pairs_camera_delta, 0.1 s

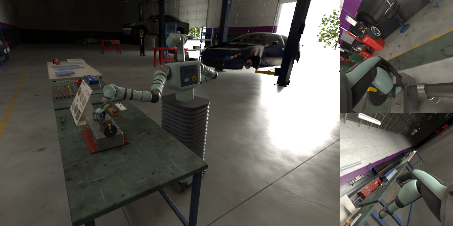R 45 -338 2160, -85 23 -47, -52 -42 74, 81, tips 13 -10 103, 18 89 104, 3 90 105. L -425 53 1151, -2 92 39, 43 -34 84, 0, tips 16 -30 90, 15 -48 92, 5 -37 55. Base. Camera 666, 2 -92 -38

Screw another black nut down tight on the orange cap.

R: position x=-1 y=+0 z=+0 rotation rx=-0.1 ry=+0.0 rz=+0.0 | L: position x=-1 y=+0 z=+0 rotation rx=-0.3 ry=+12.0 rz=+5.0 grip=+1 thumb thumb_x=+1 thumb_y=-19 thumb_z=-12 index index_x=+4 index_y=+19 index_z=-14 middle middle_x=+0 middle_y=-1 middle_z=-2 | base forward=+0 left=+0 turn_left=+0.0
